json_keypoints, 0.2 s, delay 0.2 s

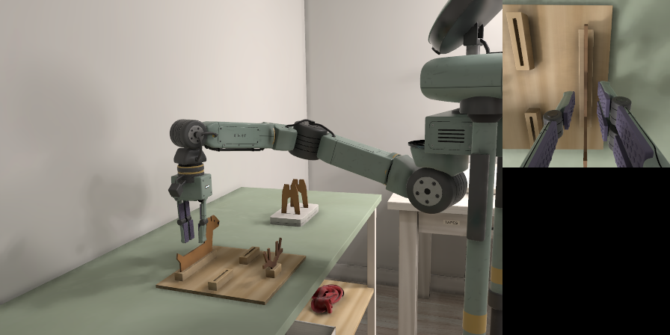R 699 340 94, 0 0 -100, 97 23 0, 28. Base. Camera -103 1152 452, 60 -78 -17, -80 -60 -4
{"arm": {"points": [698.7, 339.9, 214.5, 675.4, 334.9, 94.5, 722.2, 345.8, 94.5]}, "base": [0.0, 0.0, 0.000]}

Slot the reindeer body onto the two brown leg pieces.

{"arm": {"points": [697.3, 340.1, 198.9, 679.5, 335.6, 78.8, 716.5, 343.9, 79.0]}, "base": [0.0, 0.1, 0.000]}
